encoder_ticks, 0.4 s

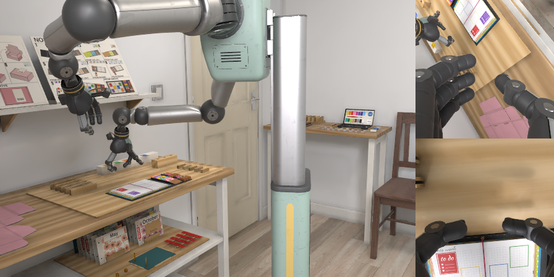R joints 17 9 -15 81 -14 -85 142, 593 -227 876, 20 -16 -97, -43 -90 6, 36, tips 0 -28 129, 23 103 129, 0 26 131, -23 98 133. L joints 78 63 -86 114 -54 13 67, 490 154 1121, 7 -61 -79, -23 76 -60, 22, tips 0 21 145, 23 -19 146, 0 -19 146, -23 -19 147. Torso joints 915. Base. Camera -152 1266 1300, 23 -95 -19, -97 -23 -3
2238,2153,1874,2966,1894,1078,3664,36,0,-28,129,23,103,129,0,26,131,-23,98,133,2939,2765,1070,3349,1428,2194,2813,22,0,21,145,23,-19,146,0,-19,146,-23,-19,147,915,0,0,2048

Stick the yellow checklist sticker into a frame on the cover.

2286,2212,1903,2877,1896,1223,3624,36,0,-28,130,23,103,129,0,26,130,-23,102,129,2939,2765,1070,3349,1428,2193,2812,23,0,21,145,23,-19,146,0,-19,146,-23,-19,147,915,0,0,2048
